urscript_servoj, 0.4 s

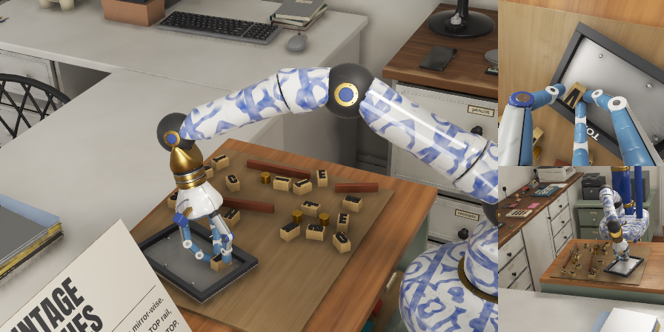R joints -4 56 22 60 -7 82 37, 567 185 42, -31 10 -95, 91 -24 -33, 25, tips 0 -35 146, 10 6 147, -12 6 148. Torso joints 507. Base. Camera -111 1139 988, 44 -72 -54, -87 -50 -5
servoj([-0.0745, 0.9757, 0.3924, 1.0466, -0.1184, 1.4255, 0.6424])
rq_move(211)
set_thumb([0.000, -0.035, 0.146])
set_index([0.010, 0.006, 0.147])
set_middle([-0.012, 0.006, 0.148])
set_torso([0.507])
set_base([0.000, 0.000, 0.0000])

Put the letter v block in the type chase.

servoj([-0.0546, 0.8933, 0.3939, 1.2137, -0.1078, 1.3663, 0.6566])
rq_move(210)
set_thumb([0.000, -0.037, 0.146])
set_index([0.010, 0.007, 0.147])
set_middle([-0.011, 0.006, 0.147])
